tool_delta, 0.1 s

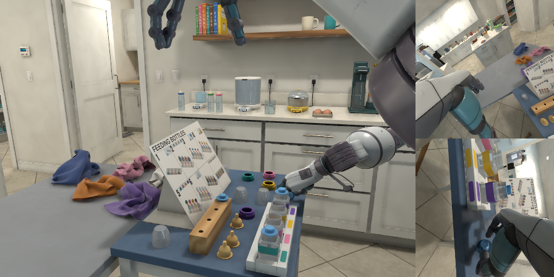R 294 511 1108, -15 74 65, -97 0 -23, 20, tips 24 30 134, 25 86 135, 9 54 92. L -13 -32 602, 0 100 0, 96 0 -29, 119, tips 22 14 152, 30 -130 154, 6 -130 154. Base. Camera 535, 0 25 97, 100 2 0

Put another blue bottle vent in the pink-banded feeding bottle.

R500500500500500500497t500501500i500496500m500501499 B500500500
